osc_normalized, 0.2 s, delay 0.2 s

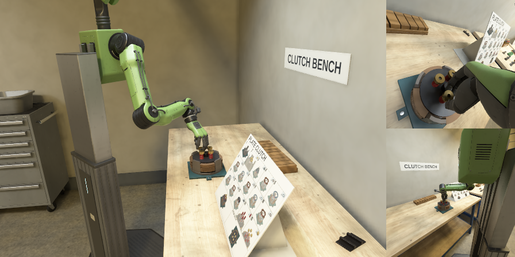R 271 -387 112, 1 9 -100, -14 -99 -9, 15, tips 10 31 124, 23 63 125, 7 60 125, -10 43 56. Base. Camera -659 -1279 646, 67 67 -32, 70 -71 -5

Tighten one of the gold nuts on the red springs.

[0.004, 0.000, 0.001, 0.000, 0.000, 0.000, 0.51, -0.005, -0.015, -0.005, 0.000, 0.023, -0.003, 0.001, 0.019, -0.001, 0.000, 0.000, 0.000, 0.000, 0.000, 0.000]
